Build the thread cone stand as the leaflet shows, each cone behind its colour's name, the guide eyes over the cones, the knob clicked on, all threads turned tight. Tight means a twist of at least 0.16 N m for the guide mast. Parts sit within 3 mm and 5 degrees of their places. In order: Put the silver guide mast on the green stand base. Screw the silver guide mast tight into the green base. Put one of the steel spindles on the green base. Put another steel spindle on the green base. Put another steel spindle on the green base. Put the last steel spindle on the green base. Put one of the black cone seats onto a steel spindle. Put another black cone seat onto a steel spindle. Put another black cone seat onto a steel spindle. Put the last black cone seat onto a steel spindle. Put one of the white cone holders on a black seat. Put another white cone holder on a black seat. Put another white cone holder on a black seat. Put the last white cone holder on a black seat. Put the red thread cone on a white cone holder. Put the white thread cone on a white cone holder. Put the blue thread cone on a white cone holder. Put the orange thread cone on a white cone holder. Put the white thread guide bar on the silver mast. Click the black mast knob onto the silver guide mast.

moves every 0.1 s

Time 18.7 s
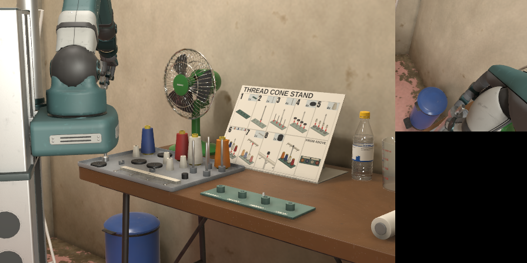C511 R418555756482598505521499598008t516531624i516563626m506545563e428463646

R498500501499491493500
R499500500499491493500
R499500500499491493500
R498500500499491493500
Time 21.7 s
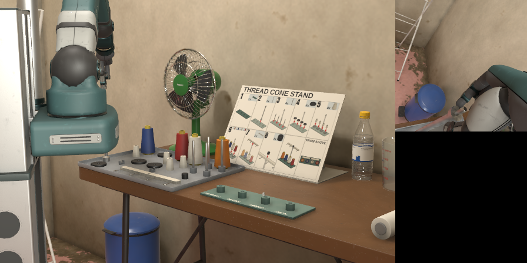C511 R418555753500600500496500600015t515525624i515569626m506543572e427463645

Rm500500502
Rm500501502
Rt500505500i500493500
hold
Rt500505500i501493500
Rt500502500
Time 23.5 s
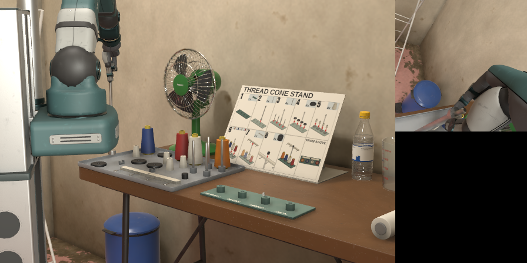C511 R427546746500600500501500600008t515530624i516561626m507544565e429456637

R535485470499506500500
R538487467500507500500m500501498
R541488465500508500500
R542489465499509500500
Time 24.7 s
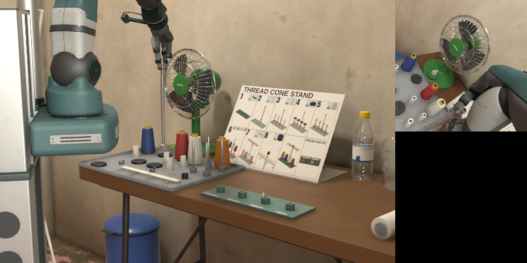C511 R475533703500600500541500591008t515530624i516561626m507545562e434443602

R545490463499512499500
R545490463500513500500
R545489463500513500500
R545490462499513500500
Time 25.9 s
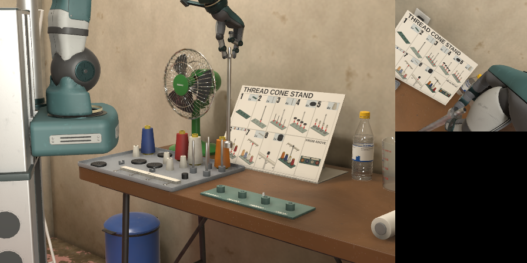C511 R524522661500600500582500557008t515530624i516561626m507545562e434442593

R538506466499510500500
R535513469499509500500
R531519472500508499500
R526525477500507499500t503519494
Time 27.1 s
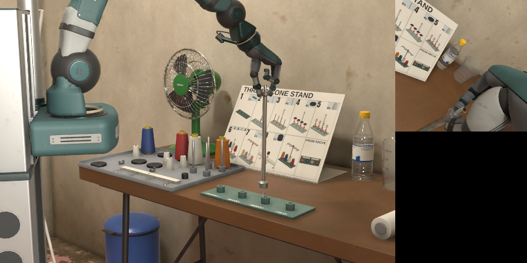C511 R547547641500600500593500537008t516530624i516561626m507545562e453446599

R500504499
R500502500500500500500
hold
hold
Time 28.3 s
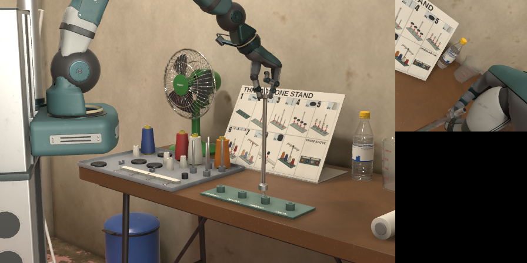C511 R547549641500600500593500537008t516530624i516561626m507545562e454446600

hold
hold
R500501499
R501502499
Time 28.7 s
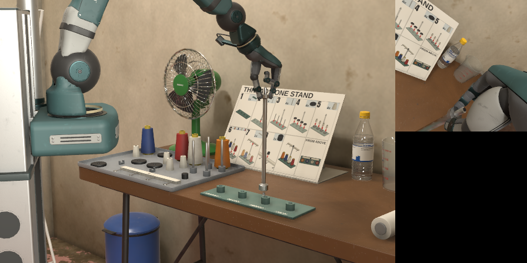C511 R547549641500600500593500537008t516530624i516561626m507545562e454446600

hold
R501501500
R501501499
R501503499
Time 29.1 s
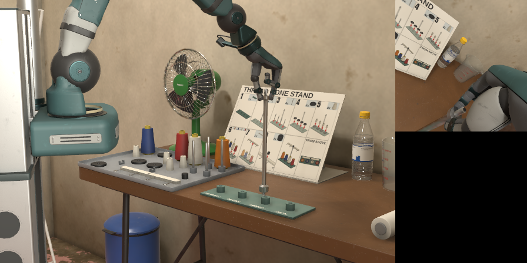C511 R547550640500600500593500537008t516530624i516561626m507545562e455447600

R500504500
R500504500
R500503500
R499503500
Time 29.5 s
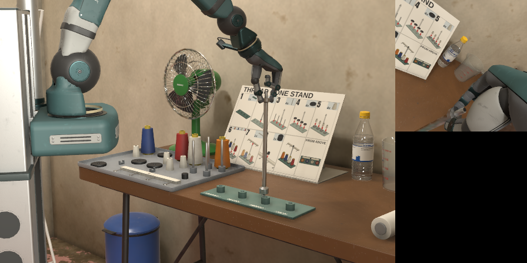C511 R548551640500600500593500537008t516530624i516561626m507545562e456447600

R499503500
R499503500
hold
hold
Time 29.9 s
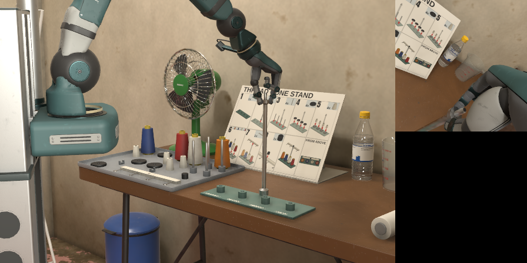C511 R547552640500600500593500537008t516530624i516560625m507545563e456447600

Rt501515496i502485495m500500501
Rt500501499i500499499m500500502
Rt500495500i500505500
Rt497496500i504504500m500500503
Rt491499500i509501500
Rt487504500i512496500m500500502
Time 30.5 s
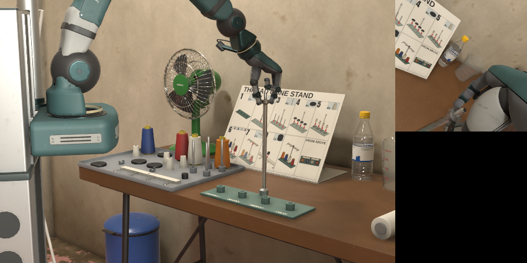C511 R547552641500600500593500537014t512526624i520564625m507545566e456447601

Rt488507500i511494500m500500502
Rt495508500i504493500
Rt505512499i497489497
Rt511515498i492484495
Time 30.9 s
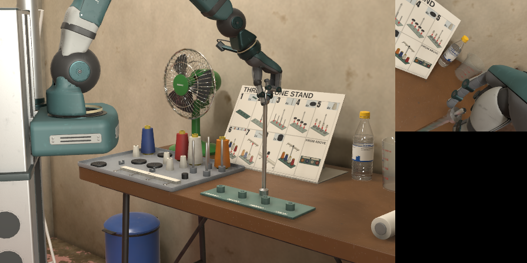C511 R547552641500600500593500537002t503534624i529556625m507545568e456447601

Rt514510499m500500501
Rt514510498
Ri494488495
Rt513512497i494487494
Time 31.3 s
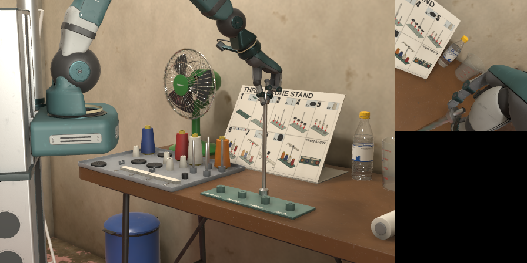C511 R547552640500600500593500537003t506533625i526556626m507545568e456447600

Rt513514495i494486493
Rt513515495i494486493
Rt513516494
hold
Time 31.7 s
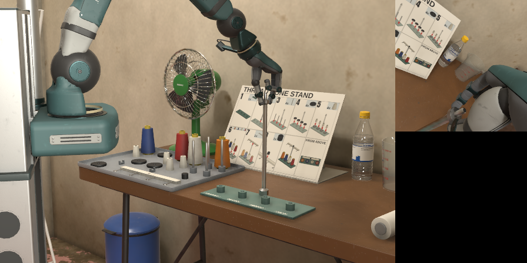C511 R547552641500600500593500537007t510530625i520559626m507545568e456447601

Rt510519494
Rt504501500i497500500
Rt503498500i497503500
Rt503496500i498505500m500500501
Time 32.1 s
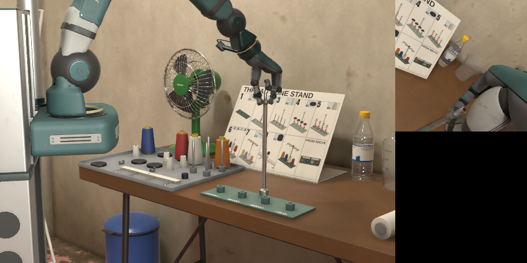C511 R547552640500600500593500537011t516528625i515562626m507545569e456447601

Rt500497499i501503499
Rt493499500i506501500
Rt487503500i511498500
Rt486506500i513494500
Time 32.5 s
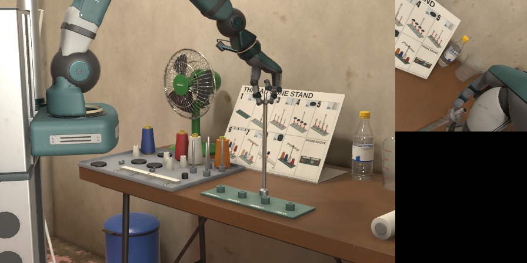C511 R547552641500600500593500537014t510526625i522564626m507545569e456447601

Rt491507500i508493500
Rt501510499i501490498
Rt509514498i494486496
Rt512516497i492484495
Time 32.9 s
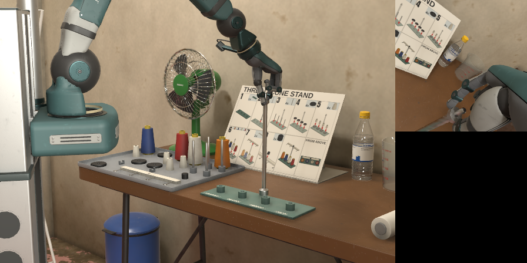C511 R547552641500600500593500537001t503534625i529556625m507545569e456447601

Rt514510499i493488496
Rt514510498
Rt514511497i494488494
Rt513513496
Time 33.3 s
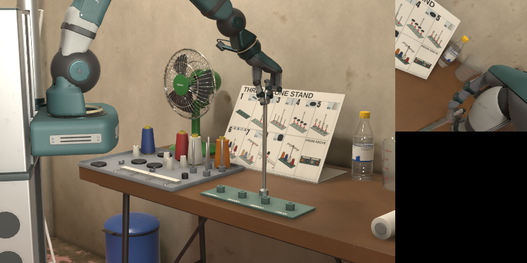C511 R547552641500600500593500537004t507532625i525557626m507545569e456447600

Rt513515495i494486493
Rt513516494
Rt512517494
Ri498484494
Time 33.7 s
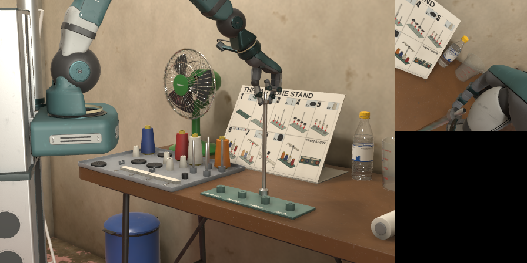C511 R547552641500600500593500537008t512529625i519559626m507545569e456447601

Rt509519494
Rt504500500i498502500
Rt502496500i499505500
hold
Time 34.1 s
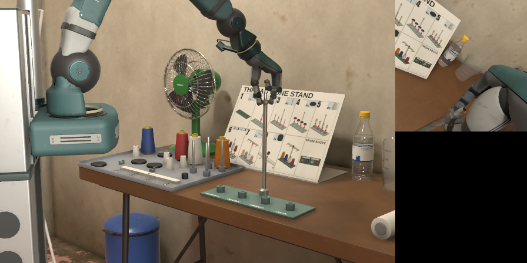C511 R547552640500600500593500537010t516528625i515562626m507545569e456447601

Rt496498499i504502499
R500500499t490501500i510499500
Rt486505500i513496500
Rt488506500i511494500
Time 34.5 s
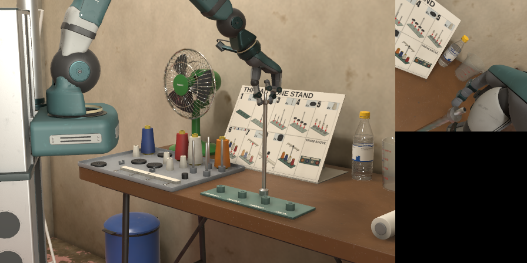C511 R547552640500600500593500537012t507527625i525563626m507545569e456447600

Rt496509499i503492499
Rt506513498i496488497
Rt512516497i492484495
Rt514510499i494487496
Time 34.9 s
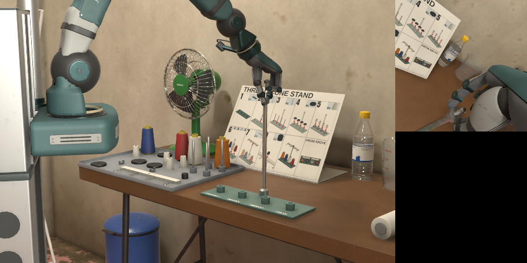C511 R547552640500600500593500537000t504536624i528556625m507545569e456447600

Ri494488495
Rt513510498
Rt513511497i493487494
Rt513513495
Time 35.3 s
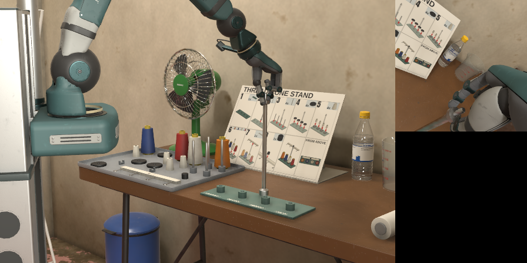C511 R547552640500600500593500537004t507533625i525558626m507545569e456447600

Ri494485493
Rt512516494
hold
Rt509518494i499483494
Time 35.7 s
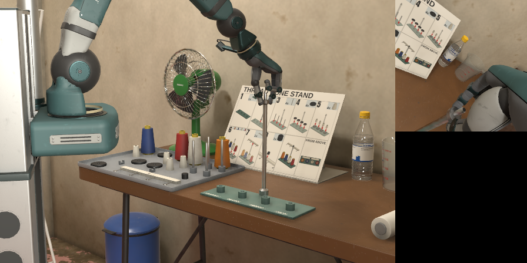C511 R547552640500600500593500537008t512530625i518560626m507545569e456447600

Rt504500500i497500500
Rt503497500i498503500
Rt502496500i500504500
Rt499497499i502503499
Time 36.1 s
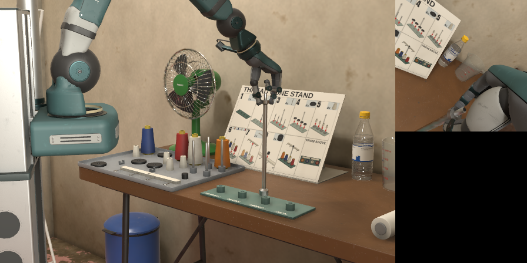C511 R547552640500600500593500537013t517527625i515563626m507545569e456447600

Rt492499500i507501500
Rt486503500i512497500
Rt486506500i513494500
Rt493508499i507493499
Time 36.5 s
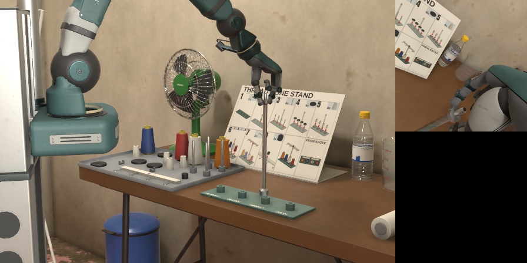C511 R547552640500600500593500537011t504528625i528562626m507545569e456447600

Rt503511499i499489498
Rt510515498i493485495
Rt512515497i492484494
R500500500t513510499i493488496
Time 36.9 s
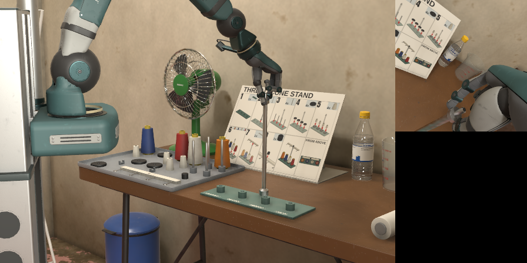C511 R547552640500600500593500537000t505535624i528555625m507545569e456447600

Rt513510498i493488495
Rt513511497i493487494
Rt513513496i493486494
Rt513514495i494486493
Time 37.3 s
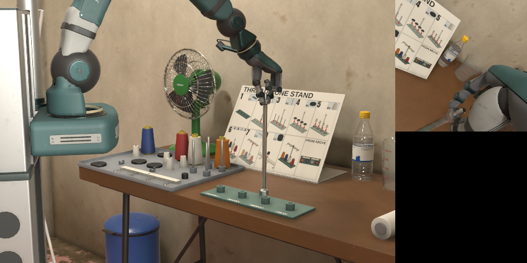C511 R547552640500600500593500537005t508532625i524558626m507545569e456447600

Rt512516494i495485493
Rt511518494
Ri499483494
Rt508519494i501483494
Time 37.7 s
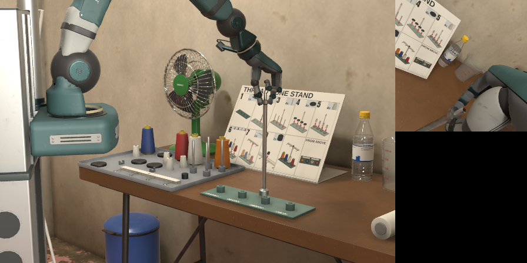C511 R547552640500600500593500537008t514529625i517560626m507545569e456447600

Rt503499500i499502500
Rt501496500i499505500
Rt500496500i500504500
Rt495498500i505502500
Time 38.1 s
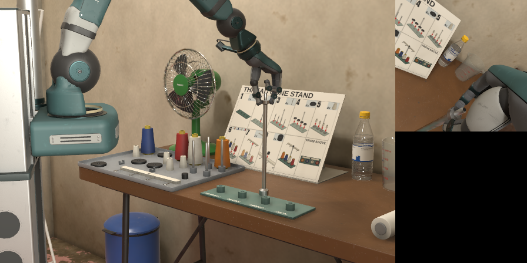C511 R547552640500600500593500537013t517526625i515564626m507545569e456447600

Rt489501500i511498500
Rt485505500i513495500
Rt489507499i509493499
Rt499510499i502491498
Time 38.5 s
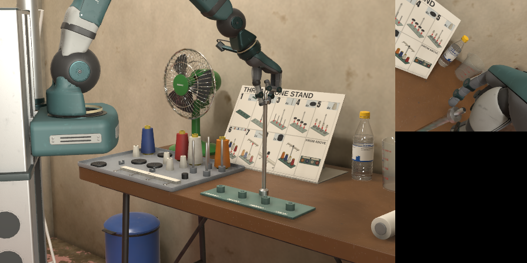C511 R547552640500600500593500537010t504528625i528561626m507545569e456447600

Rt508514498i495487496
Rt512515497i492484495
Rt513510499i493487496
Rt513510498
